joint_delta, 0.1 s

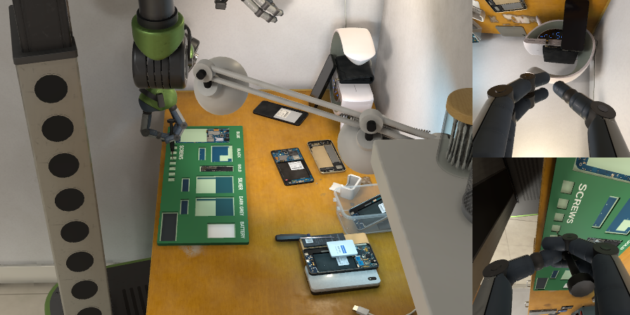R joints -72 -3 77 30 -100 76, 125 32 59, 6 -30 -95, 100 2 5, 0, tips 0 4 125, 12 -1 128, -12 4 128. L joints -18 -31 128 -46 -57 -60, 438 165 303, 71 -29 -64, 35 94 -4, 4, tips 0 11 146, 12 -10 147, -12 -10 147. Torso joints 792. Base. Camera -116 -1398 1054, 23 78 -58, 96 -28 0

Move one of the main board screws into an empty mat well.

R502508473497515488500t500509493i500490494m500493495 L500500500500500500501t500501500i500500500m500500500 B500500500
